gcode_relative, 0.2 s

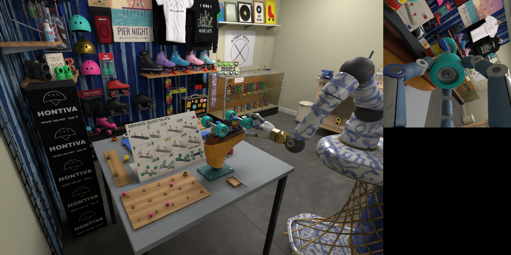R 581 92 1038, 75 -67 0, -58 -65 50, 52, tips 0 -33 147, 29 17 146, -30 17 146. Base. Camera 589 1066 1424, 26 -88 -40, -96 -28 0

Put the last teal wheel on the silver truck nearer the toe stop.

G91 G1 X1.6 Y-0.9 Z-0.4 A0.0 B0.0 C0.0 S37.2
